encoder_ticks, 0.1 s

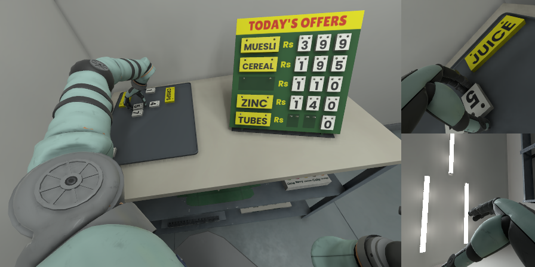R joints 10 11 -36 132 -134 -68 -128, 289 -112 315, 15 44 89, 5 -90 44, 81, tips 13 -10 103, 18 89 104, 3 90 105. L joints 81 82 -113 47 -113 97 -88, 393 716 17, -1 0 -100, 75 -66 0, 56, tips 12 -5 105, 18 -74 105, 3 -73 105. Torso joints 212. Base. Head 39 42. Camera 141 55 481, 46 47 -76, 62 -78 -10
2164,2176,1641,3547,524,1275,591,81,13,-10,103,18,89,104,3,90,105,2969,2976,761,2581,761,3146,1042,56,12,-5,105,18,-74,105,3,-73,105,212,0,0,2048,2491,2526

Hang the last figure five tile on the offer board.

2164,2175,1642,3547,524,1275,591,81,13,-10,103,18,89,104,3,90,105,2968,2975,762,2583,761,3145,1044,47,12,-9,105,18,-69,105,3,-69,105,212,0,0,2048,2491,2526
